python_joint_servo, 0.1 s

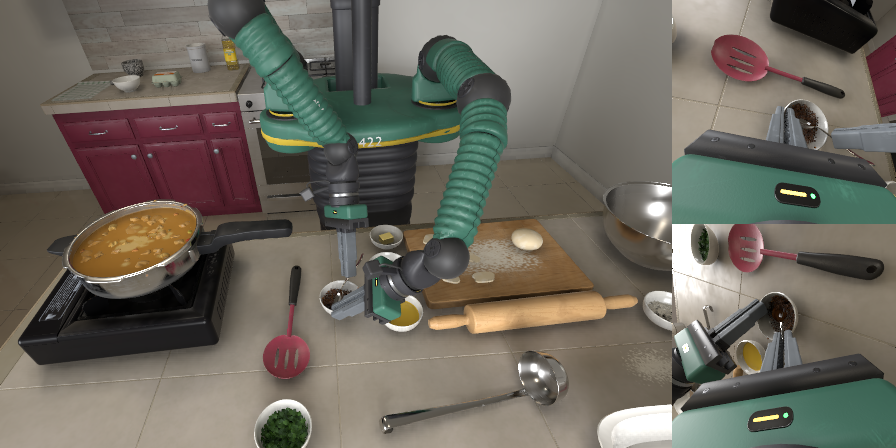R joints 14 52 40 133 -132 47 19, 468 -79 62, 52 -1 -85, -76 -45 -46, 6. L joints 2 84 34 53 12 56 -94, 555 -105 36, -22 -68 -70, -97 11 21, 5. Torso joints 795. Base. Camera 1044 -106 626, -80 1 -60, 5 100 -5
right.servo_j([0.250, 0.916, 0.698, 2.328, -2.306, 0.813, 0.326])
right.gripper.move(0.006)
left.servo_j([0.037, 1.472, 0.595, 0.921, 0.211, 0.986, -1.640])
left.gripper.move(0.005)
torso.move(0.795)
base.move(0.000, 0.000, 0.000)

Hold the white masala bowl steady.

right.servo_j([0.264, 0.912, 0.697, 2.360, -2.333, 0.833, 0.347])
right.gripper.move(0.000)
left.servo_j([0.037, 1.473, 0.595, 0.921, 0.211, 0.984, -1.640])
left.gripper.move(0.000)
